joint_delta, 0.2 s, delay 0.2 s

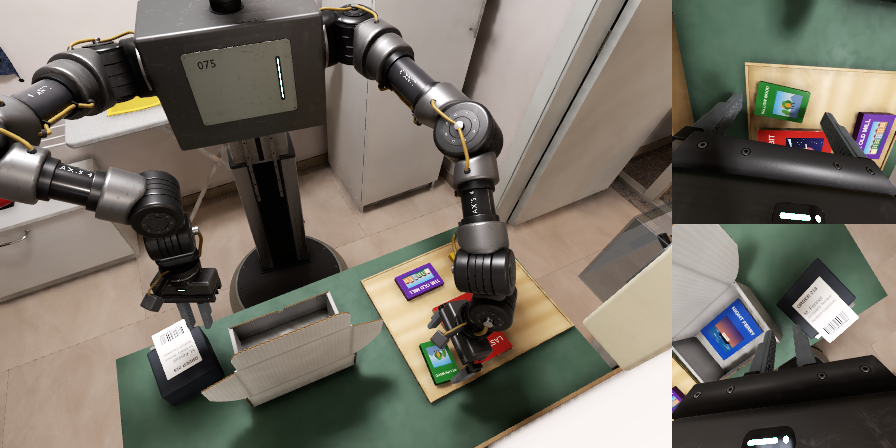R joints 110 20 -127 120 -61 -16 22, 513 -194 1030, 32 -6 -94, -28 -96 -4, 25. L joints 90 19 -132 47 -48 36 -139, 672 285 936, -1 -21 -98, -100 0 1, 110. Torso joints 845. Base. Camera 896 -3 1755, -59 15 -79, 26 96 -2

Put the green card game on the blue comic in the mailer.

R499499499499500500501500 L501500499503501495500500 B500500500
